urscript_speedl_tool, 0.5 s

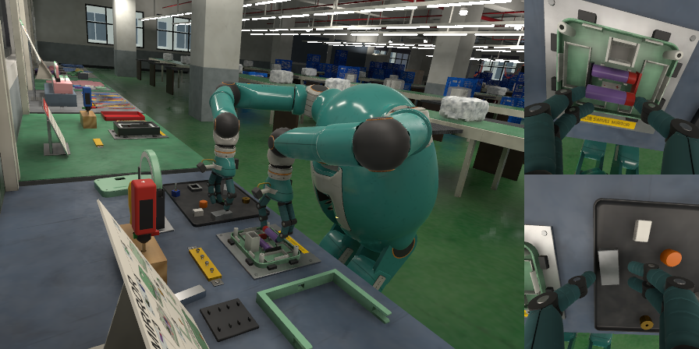R -83 426 991, -1 100 0, -59 0 81, 41, tips 0 -30 145, 12 29 147, -12 29 147. L 69 427 843, 0 100 0, -63 -1 77, 55, tips 0 37 145, 12 -40 147, -12 -31 146. Base. Camera 483, 3 31 95, 100 -9 0

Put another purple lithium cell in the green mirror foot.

speedl(in_tool([0.000, 0.000, 0.000, 0.00, 0.00, 0.00]), a=5) # right
rq_move(170) # right
set_thumb([0.000, 0.000, 0.000]) # right
set_index([0.000, 0.000, 0.000]) # right
set_middle([0.000, 0.000, 0.000]) # right
speedl(in_tool([0.001, 0.000, 0.029, 0.00, 0.00, 0.00]), a=5) # left
rq_move(173) # left
set_thumb([0.000, 0.000, 0.000]) # left
set_index([0.000, -0.004, 0.000]) # left
set_middle([0.000, 0.000, 0.000]) # left
set_base([0.000, 0.000, 0.000])
